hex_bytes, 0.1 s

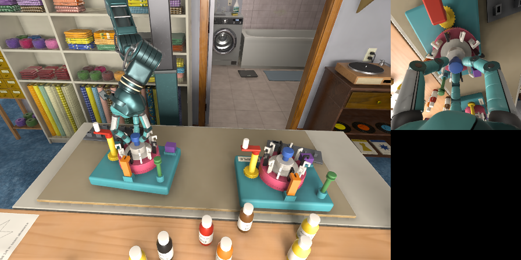R -186 405 518, 0 100 0, 82 0 57, 32, tips 0 -25 152, 21 12 152, -21 12 153. Base. Camera 559, 0 59 80, 100 0 0

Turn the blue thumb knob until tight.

8027FF8057FF8055EEC408007F480181280A800800800800800800800
